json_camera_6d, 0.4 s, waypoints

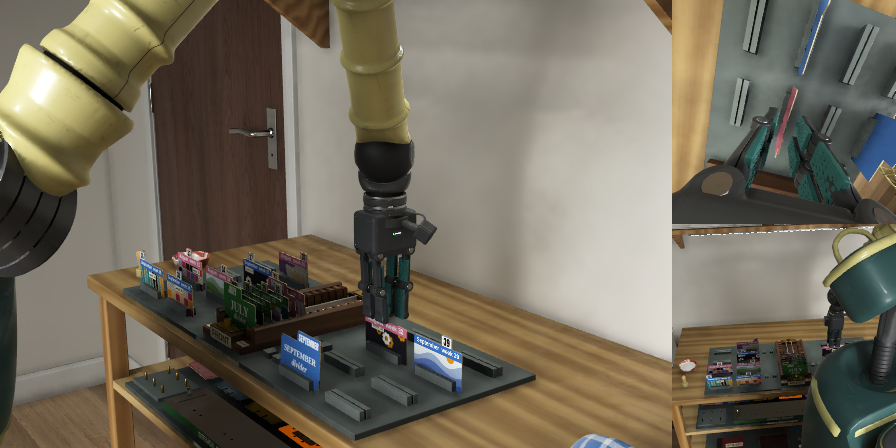R 74 123 1403, 2 97 24, -83 15 -55, 24. Camera 541, -2 -97 -24
{"arm": {"position": [0.074, 0.123, 1.403], "rotation": [0.565, 0.184, -0.804, -0.825, 0.148, -0.545], "gripper": 0.024}}

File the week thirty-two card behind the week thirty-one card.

{"arm": {"position": [0.074, 0.125, 1.404], "rotation": [0.565, 0.183, -0.804, -0.825, 0.150, -0.546], "gripper": 0.000}}
